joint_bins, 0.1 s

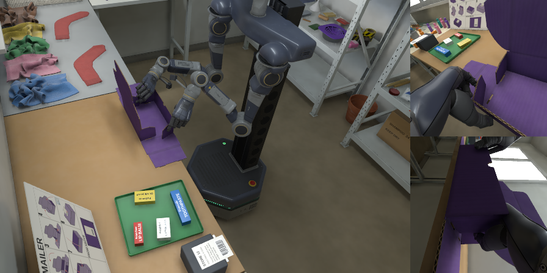R joints 28 2 -18 101 68 -55 -119, 538 -131 45, 86 9 -50, 11 93 36, 0, tips 16 48 120, 23 59 121, 6 45 75, -10 40 66, -21 39 60. L joints -20 15 -17 114 -38 -103 81, 455 96 58, 33 -18 -93, -59 -80 -6, 47, tips 15 0 125, 15 -80 126, 6 -43 74, -10 -40 66, -21 -39 59. Torso joints 532. Base. Camera 884 1058 1087, -38 -59 -72, -89 45 10

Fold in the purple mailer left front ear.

128 128 128 128 128 128 128 0 128 128 128 128 128 128 128 128 128 128 128 128 128 128 128 130 129 129 129 136 132 114 116 128 128 128 128 130 128 128 128 128 128 128 128 128 128 128 128 128 128 128
